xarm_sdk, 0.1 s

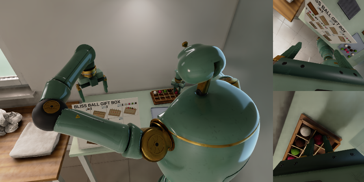R 502 -465 47, 1 -1 -100, -95 -31 -1, 30. L 425 277 433, 0 0 -100, 0 -100 0, 110. Base. Camera -178 433 891, 66 -44 -61, -58 -81 -3
right.set_servo_cartesian([502.0, -464.7, 47.0, -179.7, -0.5, -71.9])
right.set_gripper_position(229)
left.set_servo_cartesian([425.2, 277.0, 433.0, 179.9, -0.2, 0.0])
left.set_gripper_position(850)
base.move(0.0, 0.0, 0.0)

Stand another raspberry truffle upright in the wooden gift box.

right.set_servo_cartesian([501.6, -464.5, 46.9, -179.7, -0.5, -71.9])
right.set_gripper_position(215)
left.set_servo_cartesian([425.1, 277.0, 433.0, 179.9, -0.2, 0.0])
base.move(-0.2, -0.1, 0.0)
